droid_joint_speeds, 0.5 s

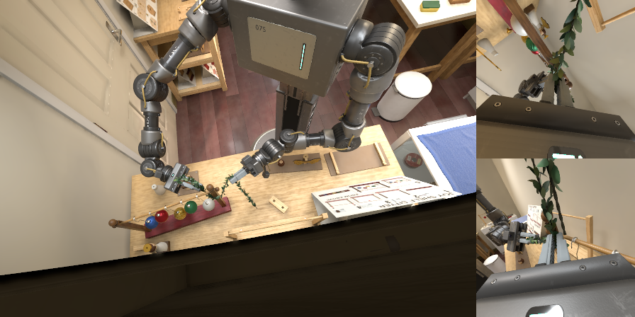R joints 66 27 -104 55 11 68 -109, 603 -92 289, -14 99 -8, 99 14 -3, 7. L joints 6 11 -58 103 36 -10 -43, 508 -4 245, 92 -38 1, 25 62 74, 7. Torso joints 921. Base. Camera 655 253 1104, -25 -30 -92, -51 85 -14

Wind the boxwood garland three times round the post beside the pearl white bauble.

[0.00, 0.00, 0.00, 0.00, 0.00, 0.00, 0.00, 0.96, 0.01, 0.02, 0.07, -0.03, -0.29, 0.07, 0.74, 0.95, 0.000, 0.000, 0.000, 0.000]
